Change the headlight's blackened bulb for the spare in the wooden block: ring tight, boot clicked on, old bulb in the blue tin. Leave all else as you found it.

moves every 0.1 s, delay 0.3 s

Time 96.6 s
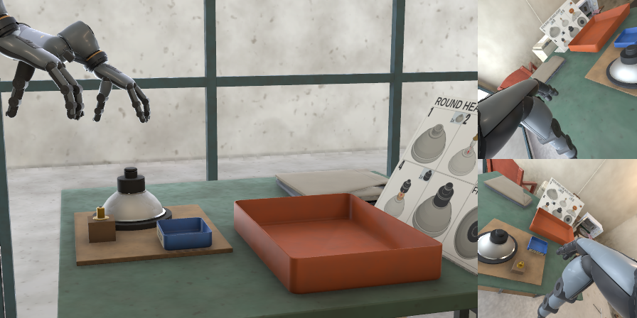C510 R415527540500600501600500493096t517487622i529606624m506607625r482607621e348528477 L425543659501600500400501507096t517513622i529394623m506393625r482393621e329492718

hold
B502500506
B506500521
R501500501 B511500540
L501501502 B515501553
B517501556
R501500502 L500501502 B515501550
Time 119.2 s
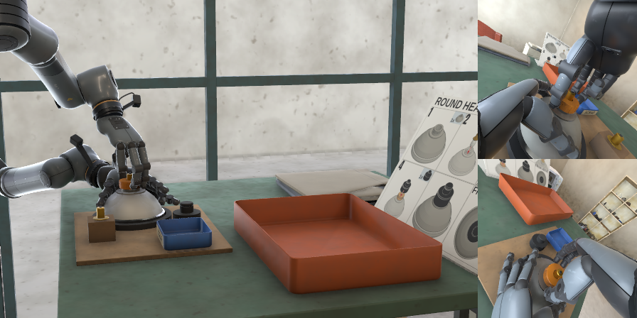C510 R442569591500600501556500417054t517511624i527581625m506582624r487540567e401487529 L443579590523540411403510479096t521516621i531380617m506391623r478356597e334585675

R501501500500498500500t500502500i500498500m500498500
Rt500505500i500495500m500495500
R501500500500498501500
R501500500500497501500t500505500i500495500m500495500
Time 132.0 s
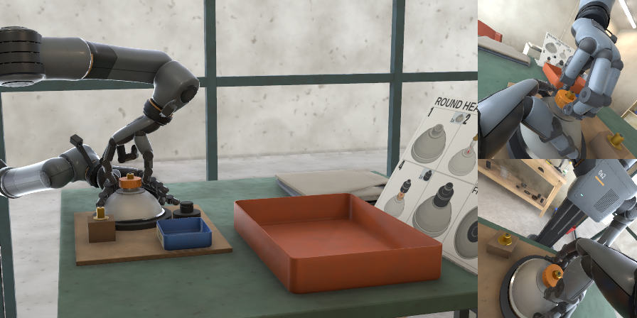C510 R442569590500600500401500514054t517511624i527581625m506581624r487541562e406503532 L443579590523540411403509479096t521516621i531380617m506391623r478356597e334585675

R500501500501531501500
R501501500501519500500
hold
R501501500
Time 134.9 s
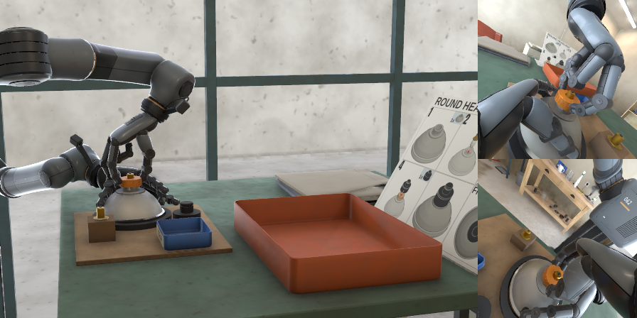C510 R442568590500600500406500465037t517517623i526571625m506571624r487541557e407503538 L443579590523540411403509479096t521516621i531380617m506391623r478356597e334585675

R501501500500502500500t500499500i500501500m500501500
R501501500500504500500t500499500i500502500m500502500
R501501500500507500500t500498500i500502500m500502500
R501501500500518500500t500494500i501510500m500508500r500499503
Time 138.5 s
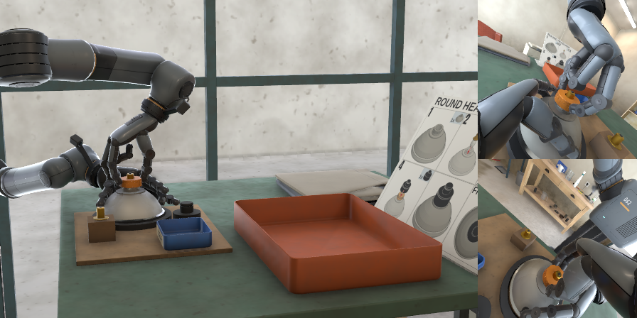C510 R442568590499600500406500465038t516517624i526571625m506571625r487540560e407504538 L443579590523540411403509479096t521516621i531380617m506391623r478356597e334585675

R500493501
R500488500t502518497i499489498m500492497r500501499e499491500
R500483498500501500500t502515498i499491498m500493498e497483499
R501478489500511500500e494479489
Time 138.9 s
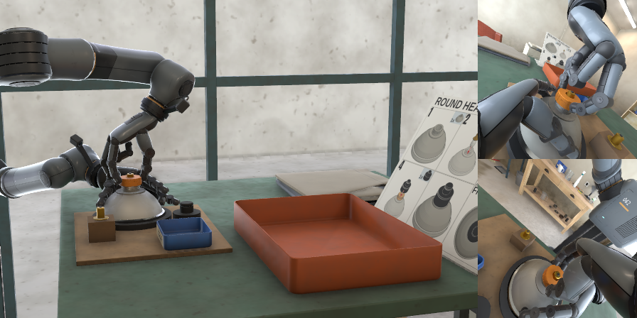C510 R442567590500600500406500465038t517517624i526571625m506571625r487542557e407503538 L443579590523540411403509479096t521516621i531380617m506391623r478356597e334585675

R503478476500523500500e491481475
R505487459500533501500t501517497e487489459
R506498445500539501500t501519497i499490498m500492498
R507505439500541501500t502520496m500491497
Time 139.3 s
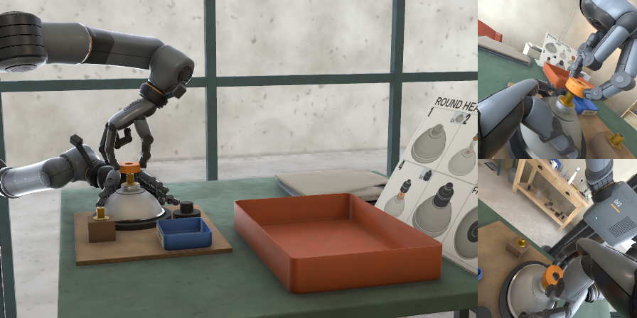C510 R442559587500600500403500477038t517516624i526570625m506571625r486542556e406497536 L442579590523540411403510479096t521516621i531380617m506391623r478356597e334585675

R506507440500541501500t502522496i499488497m500490497
R506510442500541501500
R506516446501540501500
R505527459500537501500e474504470
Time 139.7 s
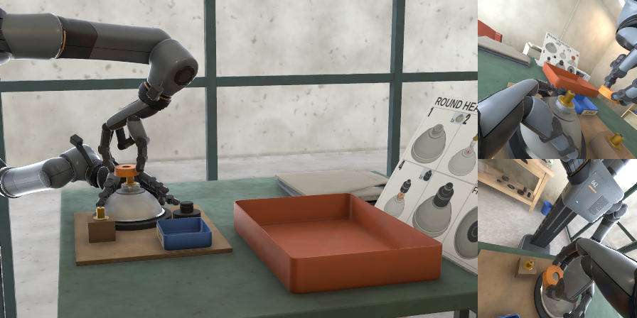C510 R444558563500600500406500534038t516516624i526570625m506571625r486543556e398494515 L443579590523540411403509479096t521516621i531380617m506391623r478356597e334585675

R503537474500533501500e480505479
R503539488500529500500e485507484
R502537496500525500500e488507488
R501532500500519500500e493505493
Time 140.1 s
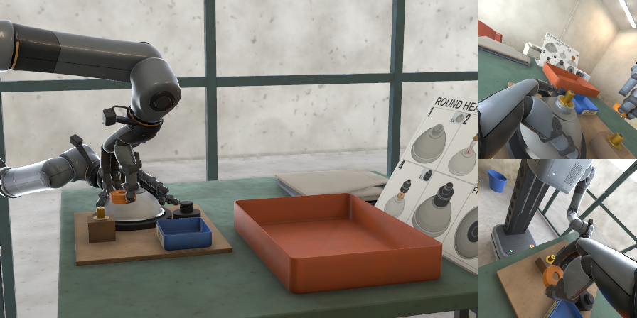C510 R446568543499600500441500581038t516516624i526570625m506571625r486543556e386496497 L442579590523540411403510479096t521516621i531380617m506391623r478356597e334585675

R501526501500514500500
R501519501
R501513500500502499500t503519497i499490498m500492498
R501507500t503516498i499492498m500493498
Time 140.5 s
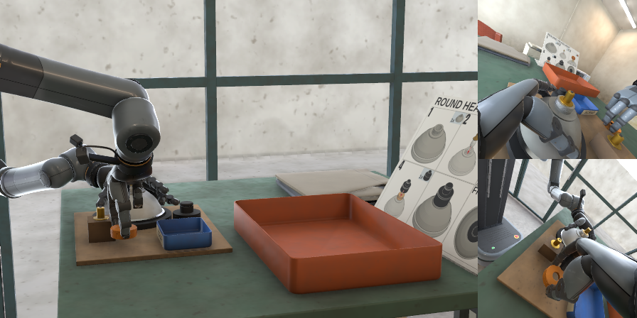C510 R446583541499600500472500596038t516516624i526570625m506571625r486543556e381499492 L442579590523540411403509479096t521516621i531380617m506391623r478356597e334585675

hold
Ri499491498
hold
Rt501512498i499493498m500495498
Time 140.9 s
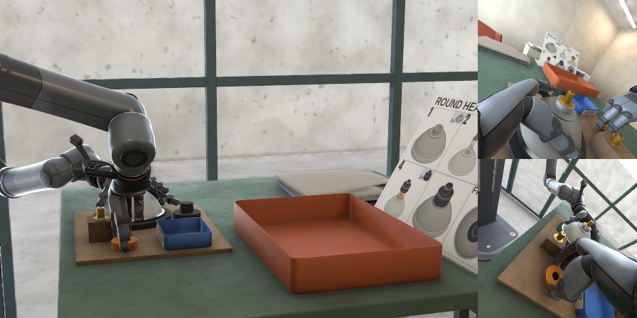C510 R446587541500600500476500597038t517516624i526570625m506571625r486543556e381501492 L443579590523540411403509479096t521516621i531380617m506391623r478356597e334585675

R501501500500501500500t500504500i500498500m500498500
R501501500500502500500t500499500i500501500m500501500
R501501500500502501500t500499500i500502500m500502500
R501499500500502501500t500499500i500502500m500502500
R501493500t500498500i500502500m500502500
R501484499500501500500t500495500i501507500m500507500r500499502
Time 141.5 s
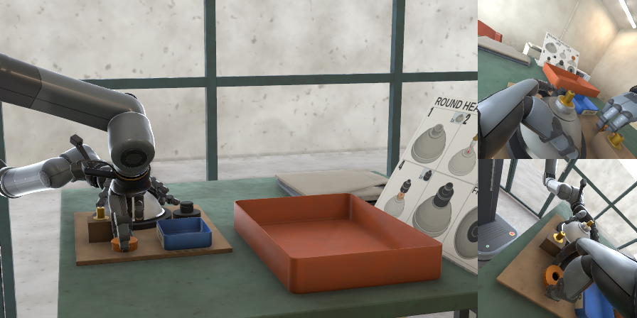C510 R446587541500600500477500597041t517515624i526571625m506572625r486543556e381501491 L443579590523540411403509479096t521516621i531380617m506391623r478356597e334585675

R500471499500506500500t500495500i501510500m500509500r500499505
R500460501500512500500t500498500i501508500r500499505
R500452505500515500500r500499506e479481492
R499452511500516501500t500501500r500499505e481482494
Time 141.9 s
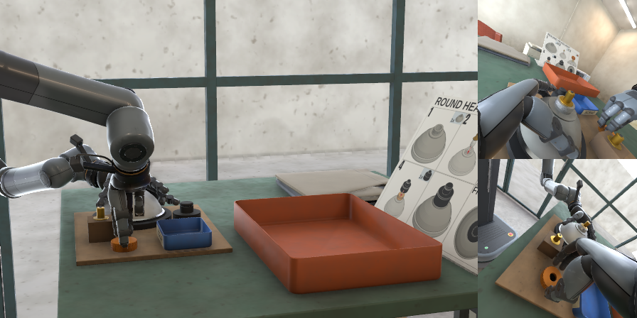C510 R446584541500600500479500598047t517512624i526575625m506575625r486542557e380499491 L443579590523540411403509479096t521516621i531380617m506391623r478356597e334585675

R498464527500516501500r500499504e487487497
R497478542500517501500e495490501
R497488551500517501500r500500501
R497492554500517500500r500500501
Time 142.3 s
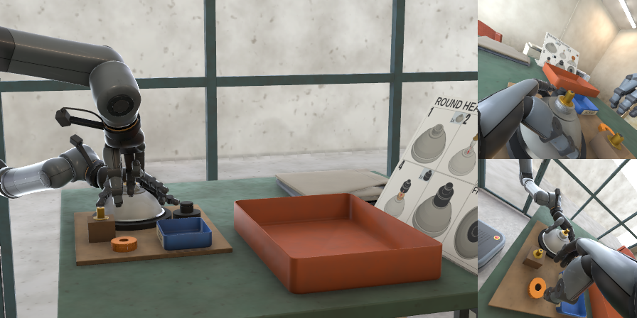C510 R446564544500600500500500600056t517510624i527583625m506583625r487541564e371492487 L442579590523540411403509479096t521516621i531380617m506391623r478356597e334585675

R497495554500517500500
R497495553501517500500
R497497549501515500500e516487517
R497499543500513500500
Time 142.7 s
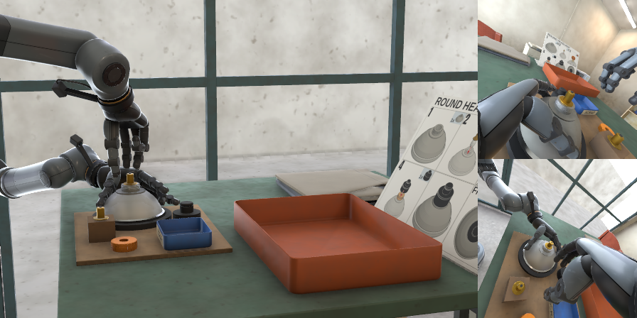C510 R444556564500600499526501597056t517510624i527583625m506583625r487540566e371488489 L443579590523540411403509479096t521516621i531380617m506391623r478356597e334585675

R499503532500509500500
R500508520501506500500
R501507509
hold
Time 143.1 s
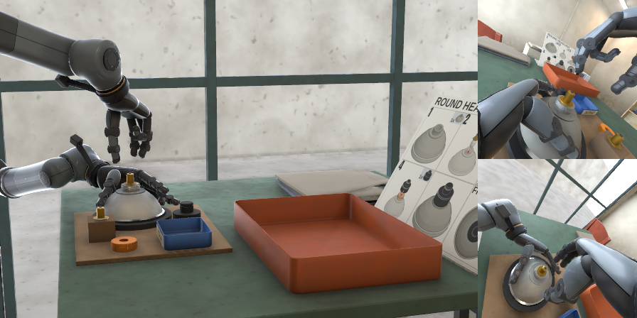C510 R442554586500600499547501588056t517511624i527583625m506583625r487540567e378483496 L442579590523540411403509479096t521516621i531380617m506391623r478356597e334585675

R501501500
hold
R501502500t500502500i500498500m500497500
R501510499t500504500i500496500m500495500
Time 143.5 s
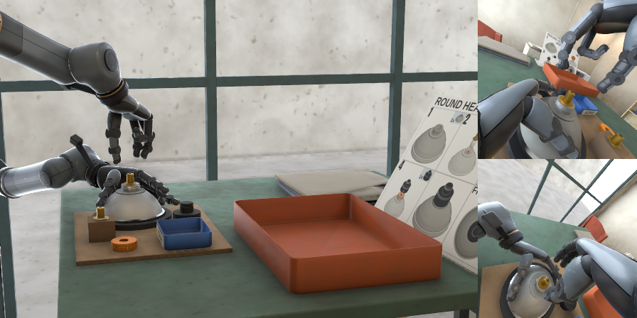C510 R441556591500600500551500586056t517511624i527583625m506583625r487540567e381483498 L442579590523540411403509479096t521516621i531380617m506391623r478356597e334585675

R502519498499500499500i500495500m500495500
R502523498t500504500i500495500m500494500
R502520499t500504500i499494500m500494500
R501515500t500504500i499494500m500494500
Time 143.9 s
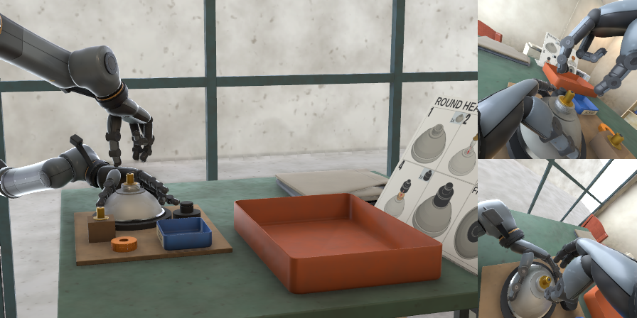C510 R441559591500600500551500586051t517513624i527580625m506579625r487540567e381483498 L442579590523540411403510479096t521516621i531380617m506391623r478356597e334585675

R501510500t500504500i499494500m500494500
R501506499t500504500i499494500m500494500
Rt500505500i499493500m500494500
Rt500506500i499493500m500494500
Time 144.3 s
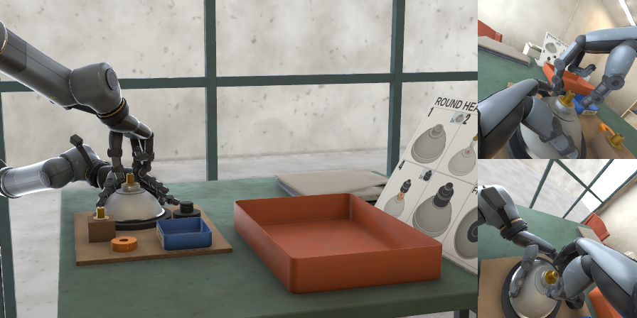C510 R442566591500600500551500586039t517517624i526573625m506572625r487540567e383486499 L443579590523540411403509479096t521516621i531380617m506391623r478356597e334585675

Rt500506500i499493500m500494500
Rt500506499i499493499m500494499
Rt500506499i499493499m500494499
Rt500505500i499494500m500494500
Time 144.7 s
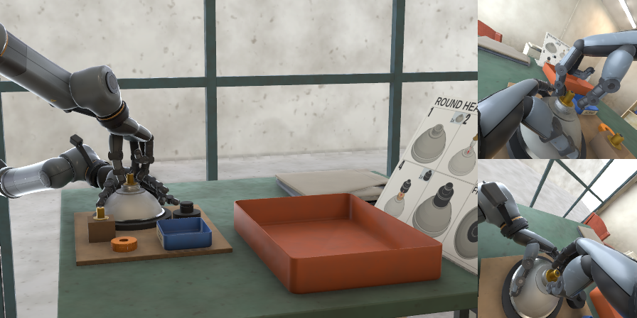C510 R442567591501600500551500586025t517523624i525565625m506565625r487540567e384487499 L442579590523540411403509479096t521516621i531380617m506391623r478356597e334585675

Rt500504500i500495500
Rt500504500i500495500m500495500
Rt500501500i500499500m500494500
Rt500505499i500497499m500498499
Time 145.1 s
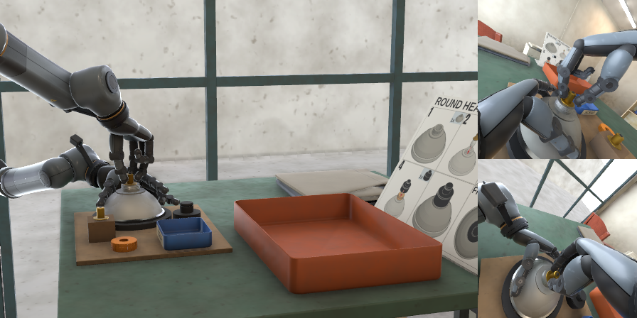C510 R442567591501600500551500586012t517529624i524557625m506557625r487540567e384487499 L443579590523540411403509479096t521516621i531380617m506391623r478356597e334585675

R501501500t501509498i500495498m500498498r500500497
R501500500t501512496i499494497m500497497
R501496500r500500497
R501490500t501512497i499492498m500495498r500500497
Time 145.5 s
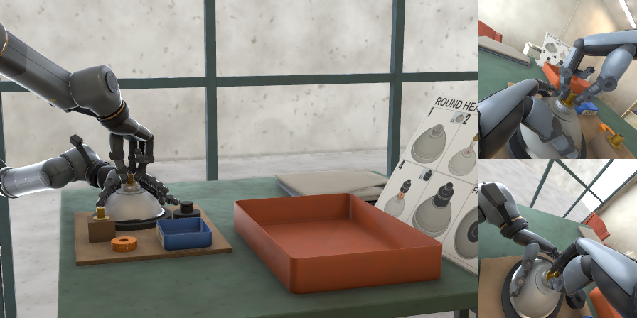C510 R442567591501600500551500586008t517530624i524556625m506554625r487540567e384487499 L443579590523540411403509479096t521516621i531380617m506391623r478356597e334585675

R500482500r500500497e495491500
R501476499r500500497e493489499
R505472494e491491497
R510475487501501501500r500500497
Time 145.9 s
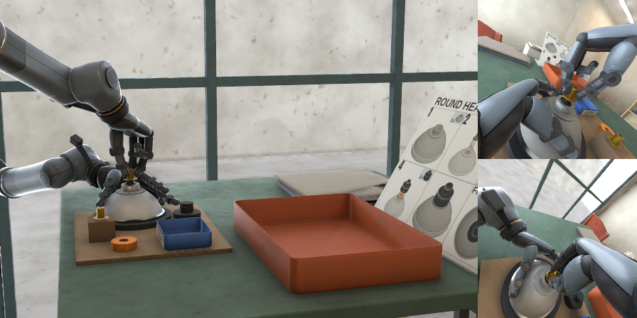C510 R442564591501600500551500586006t517532623i524556625m506554624r487540562e383486499 L443579590523540411403509479096t521516621i531380617m506391623r478356597e334585675

R519486476506506505500
R526499467510511509500
R530506462513515510500t502511497r500501499
R530507462514516511500
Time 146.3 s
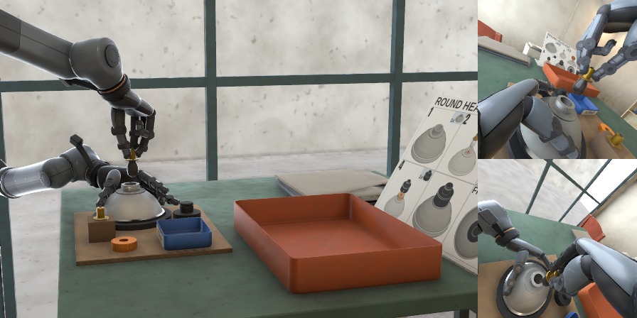C510 R445553587500600502553499585006t516532624i524555625m506554624r487540559e379482497 L442579590523540411403509479096t521516621i531380617m506391623r478356597e334585675

R529508462514516511500r500501499
R529508462514517511500r500501499
R530508462514517511500m500496498r500501499e503511498
R529510463514516511500e505511500
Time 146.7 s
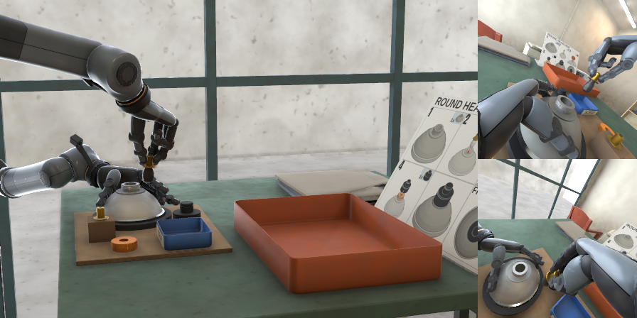C510 R457555572486597522571494570006t517532624i524555625m506554624r487541558e377488492 L442579590523540411403509479096t521516621i531380617m506391623r478356597e334585675

R525516468513516510500
R521522473512515509500
R513524483510512508500e505520498
R506522492507509506500e500518496
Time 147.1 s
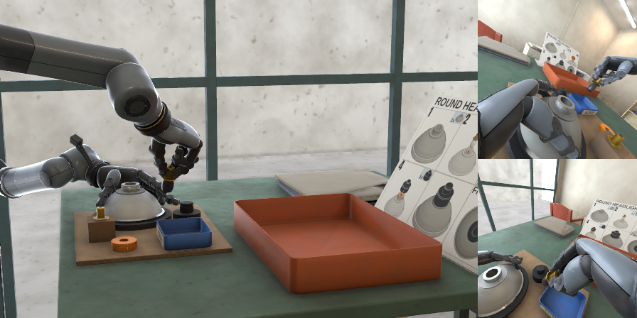C510 R467558558480588543586495552006t517532624i524555625m506554624r487542557e378493491 L442579590523540411403509479096t521516621i531380617m506391623r478356597e334585675

R502513498504505503500
hold
hold
hold
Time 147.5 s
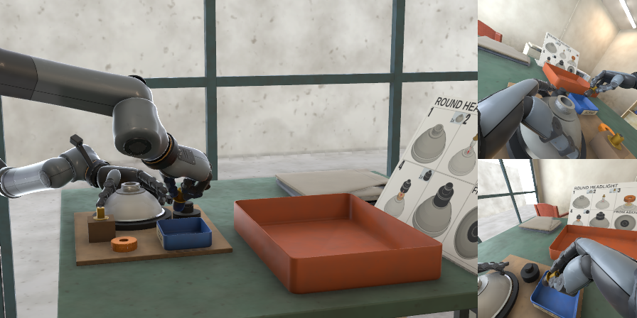C510 R473568551479577560594500533006t517532624i524555625m506554624r487542557e380501490 L442579590523540411403509479096t521516621i531380617m506391623r478356597e334585675

R501510497
R501519494e501514498
R501521494e500518497
R501519496e499515498
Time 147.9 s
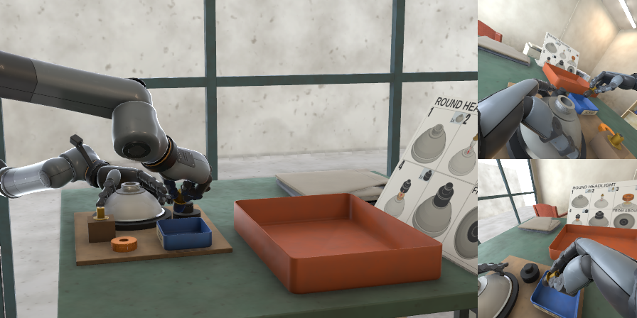C510 R473568551479577561594499533006t517532624i524555625m506554624r487542557e380502490 L442579590523540411403509479096t521516621i531380617m506391623r478356597e334585675

R501514499e502510500
R501510500e501507500
R501506500e501504500
Re500504499
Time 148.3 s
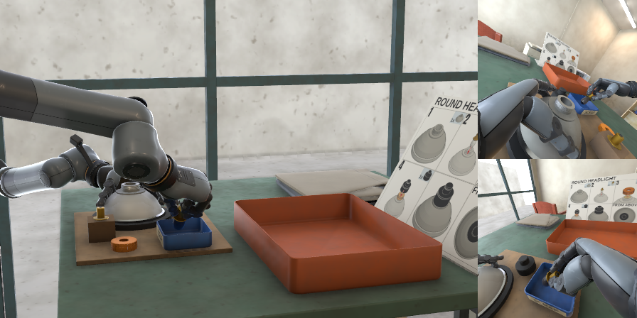C510 R473577549479577561594500533006t517532624i524555625m506554624r487542557e380508489 L442579590523540411403509479096t521516621i531380617m506391623r478356597e334585675

hold
hold
R501501500500499500500t502509498i499494498m500497499r500501500
R501501500500498499500t501503499i500498499m500499499r500501500
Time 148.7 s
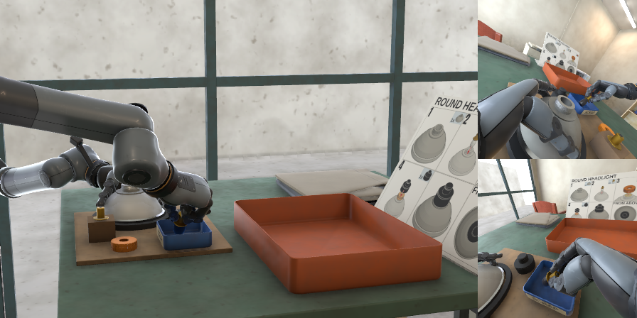C510 R473579549479577561594500533006t517532624i524555625m506554624r487542557e380511489 L443579590523540411403509479096t521516621i531380617m506391623r478356597e334585675

Rt500499500i500501500m500501500r500499500
R501500500501498499500t500499500i500501500m500501500r500499500
R501500500501498499500t500498500i500502500m500502500
R501499499500498499500t500498500i500502500m500503500e499507498
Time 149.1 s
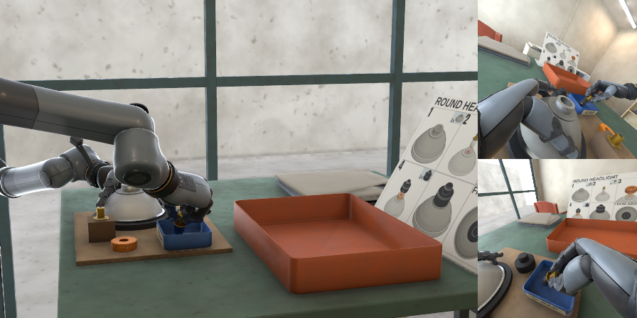C510 R473579549479577560594499535007t517531624i524556625m506554624r486543556e380511489 L443579590523540411403509479096t521516621i531380617m506391623r478356597e334585675

R500493500500499499500t500495500i501507500m500508500r500500502e496503497
R498485501499499499500t500490500i501513499m500513500r500499505e496492497
R491474504493493495500t500488500i501515499m500515500r500498506
R481468507487486490500t500493500m500511500r500499506
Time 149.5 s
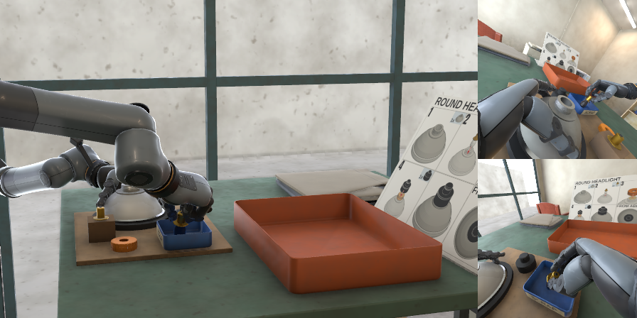C510 R473578549478577560593497537013t517529624i524558626m506557624r487542557e380513489 L443579590523540411403509479096t521516621i531380617m506391623r478356597e334585675

R465476512483481488500t500498500r500500505
R453488515481480487500t500501500
R448495516480479486500r500500502
R447497516481479486500
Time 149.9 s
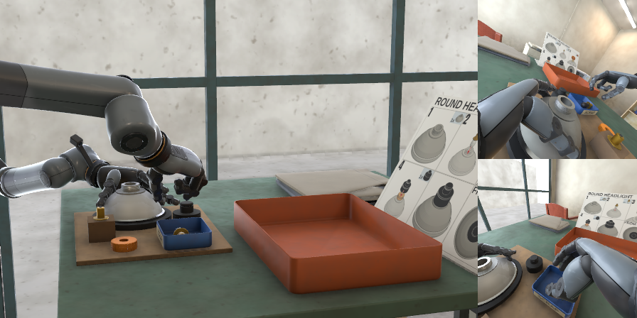C510 R467567550480586547586493550039t517518624i526573625m506573624r487540563e376506487 L442579590523540411403509479096t521516621i531380617m506391623r478356597e334585675

R451498515482481488500r500500501
R457501513484484490500
R469505510489488493500
R481509506494492496500
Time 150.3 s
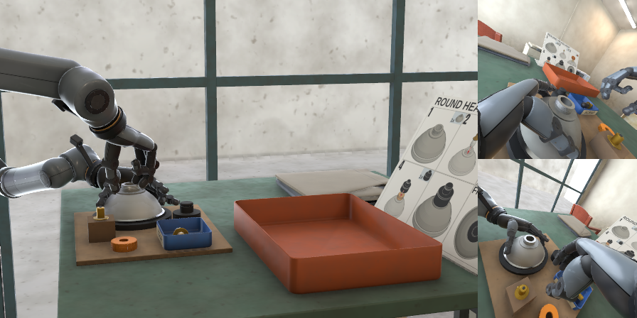C510 R444564556491598515565494576039t517519624i526574625m506574624r487540566e363498481 L442579590523540411403509479096t521516621i531380617m506391623r478356597e334585675

R492508503
R499503501499499500500
hold
hold
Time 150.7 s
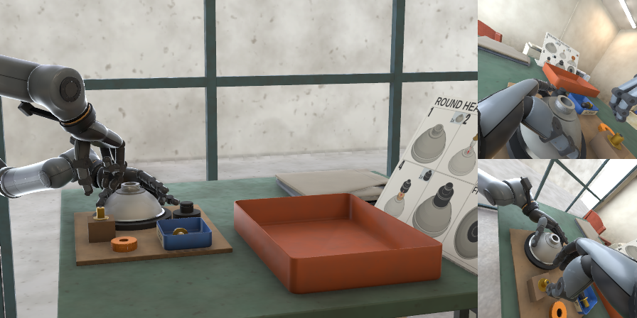C510 R432566559500600500551500586039t517519624i526574625m506574624r487541567e356495479 L443579590523540411403509479096t521516621i531380617m506391623r478356597e334585675

hold
hold
hold
hold
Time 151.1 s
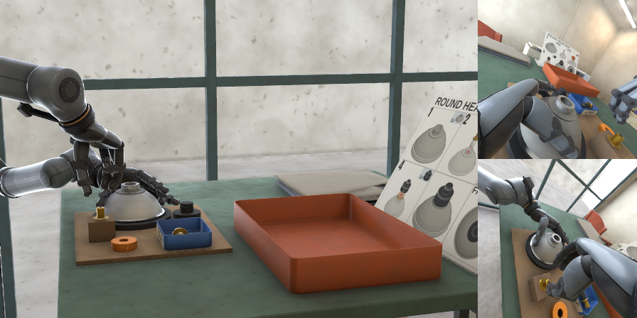C510 R432566559500600500551500586039t517519624i526574625m506574624r487541567e357495479 L442579590523540411403509479096t521516621i531380617m506391623r478356597e334585675

hold
hold
R501505498t500506500i500495500m500495500
R501510496501500500500
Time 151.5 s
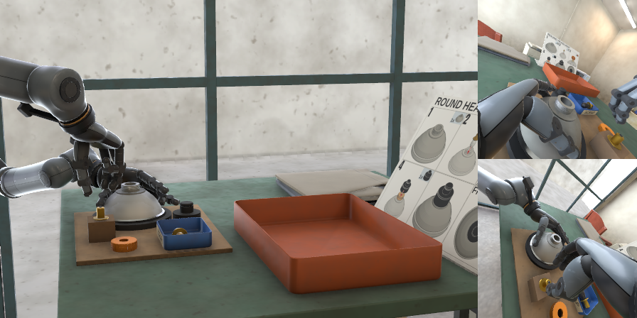C510 R432566559500600500551500586039t517519624i526574625m506574624r487541567e357495479 L442579590523540411403509479096t521516621i531380617m506391623r478356597e334585675

R502513495t500506500i500495500m500495500
R502515496t500505500i500495500m500495500
R501516498t500505500i500495500m500495500
R501515499t500504500i500495500m500495500
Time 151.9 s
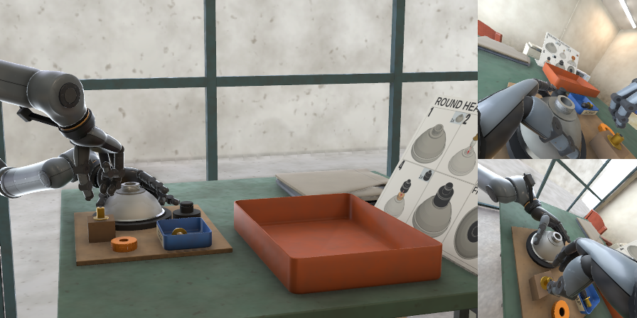C510 R432568558500600500551499586029t517524624i526570625m506570624r487541567e356495479 L443579590523540411403509479096t521516621i531380617m506391623r478356597e334585675

R501512500t500505500i500495500m500495500
R501508500t500505500i500495500m500495500
R501504500t500505500i500495500m500495500
R501502500t500505500i500495500m500495500
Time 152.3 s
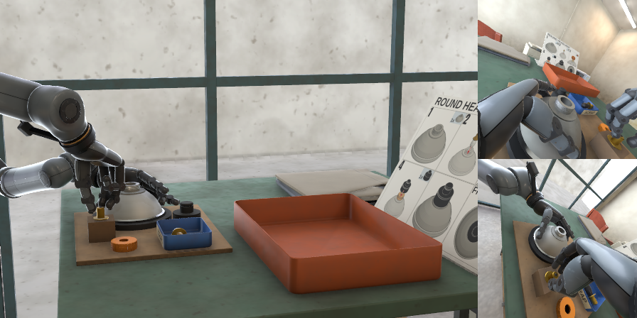C510 R432575557500600501551500586018t517529624i525564625m506564625r487541567e357497479 L442579590523540411403509479096t521516621i531380617m506391623r478356597e334585675

Rt500505500i500495500m500495500
Rt500500499m500500499
Rt500507497i500497498m500497498r500500499
Rt501513495i500495497m500495497r500500497
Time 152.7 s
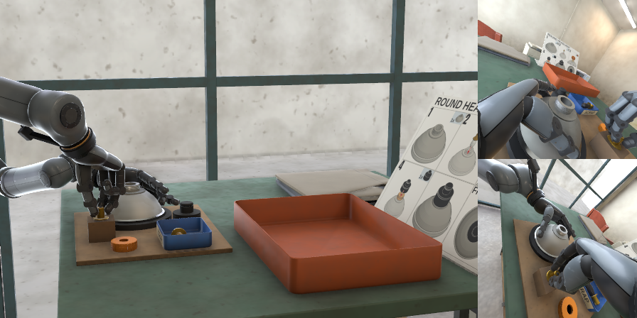C510 R432576557500600501551499586009t517534624i525559625m506559625r487541567e358498479 L442579590523540411403509479096t521516621i531380617m506391623r478356597e334585675

Rt502518494i500494497m500493497
Rt502514496r500500497
Rr500500497
R501497500r500500497
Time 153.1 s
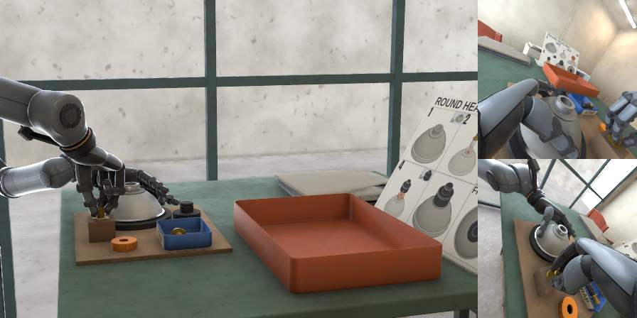C510 R432576557500600501551499586007t517535623i524558624m506558624r487541565e358498479 L443579590523540411403509479096t521516621i531380617m506391623r478356597e334585675

R501491500r500500497
R500483500
R500476500r500501497
R501470502500500501500
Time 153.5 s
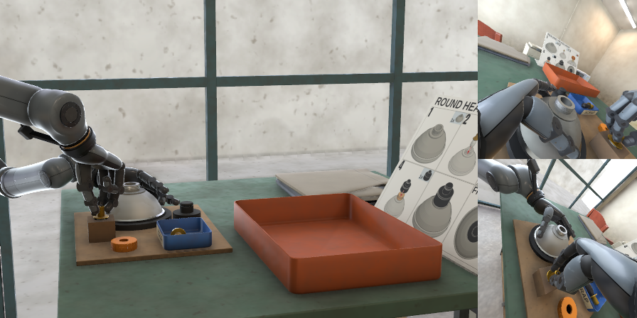C510 R432575557500600501551499586006t517536623i524558624m506559624r487541561e358498479 L443579590523540411403509479096t521516621i531380617m506391623r478356597e334585675

R502468505
R506469516r500501498
R510472530e521498507
R514483542e535503512
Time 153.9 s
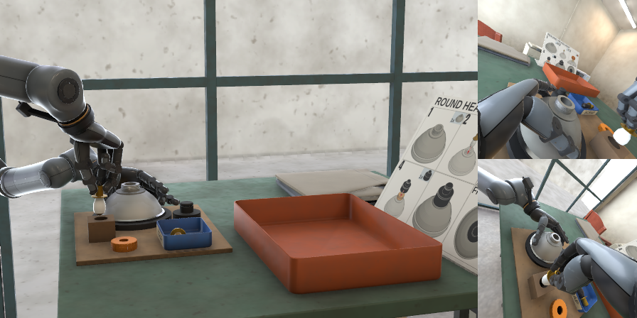C510 R432564558500600500551500586006t517536623i524558624m506559624r487542558e355495479 L442579590523540411403509479096t521516621i531380617m506391623r478356597e334585675

R516494548e542508516
R515501546t501514496m500492497
R513502541t501515495i499493498
R510502533
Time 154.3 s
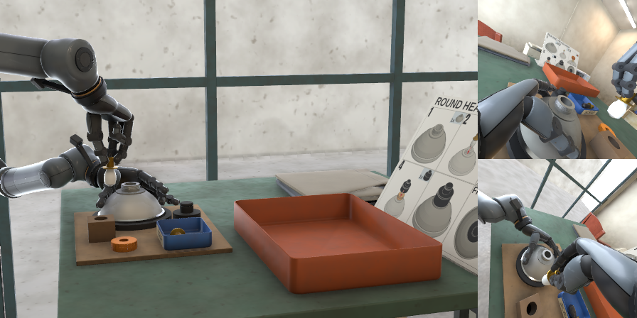C510 R436554572499600500551500586006t517536623i524558624m506559624r486542556e364495482 L442579590523540411403509479096t521516621i531380617m506391623r478356597e334585675

R508501524m500491496
R505501513
hold
hold
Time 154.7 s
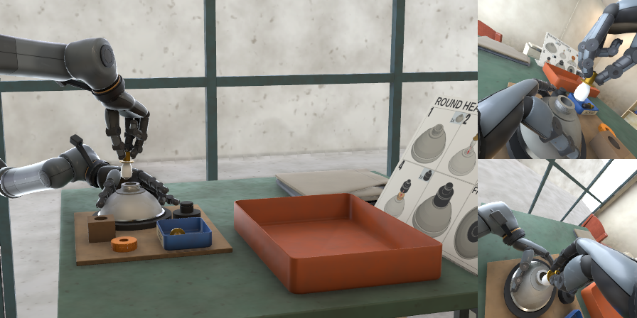C510 R441554589499600500551500586006t517536623i524558624m506559625r486542556e380499491 L443579590523540411403509479096t521516621i531380617m506391623r478356597e334585675

hold
hold
R502506500
R502511501
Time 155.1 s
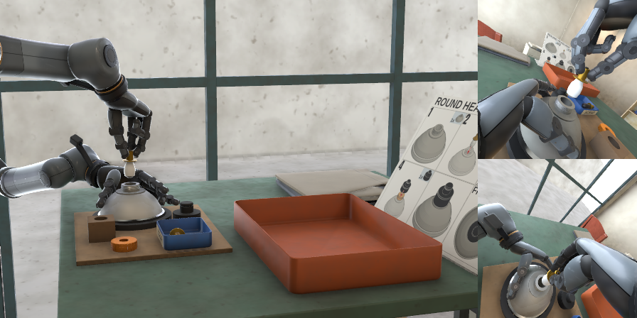C510 R441554591500600500551500586005t517536623i524558624m506559625r486542556e382499493 L442579590523540411403509479096t521516621i531380617m506391623r478356597e334585675

R502514501
R502515500
R501517499
R501516499
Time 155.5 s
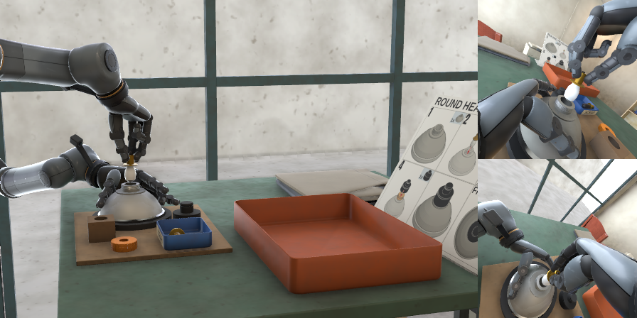C510 R442557591500600500551500586005t517536623i524558624m506559625r486542556e383500493 L443579590523540411403509479096t521516621i531380617m506391623r478356597e334585675

R501515499
R501513499
R501509500
R501505500
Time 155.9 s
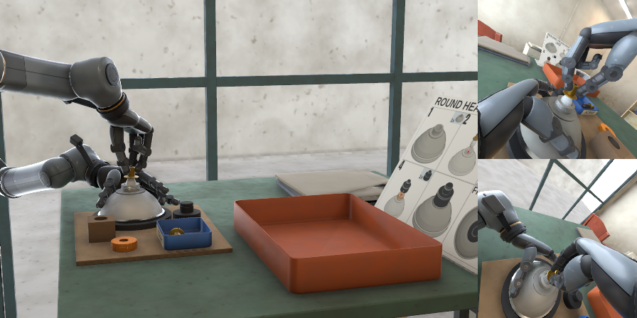C510 R442564591500600500551500586005t517536623i524558624m506559625r486542556e383503493 L442579590523540411403509479096t521516621i531380617m506391623r478356597e334585675

hold
hold
Rt501507498i500497499m500496498
R501502499500499500500t500499500i500499500m500499500e500496501
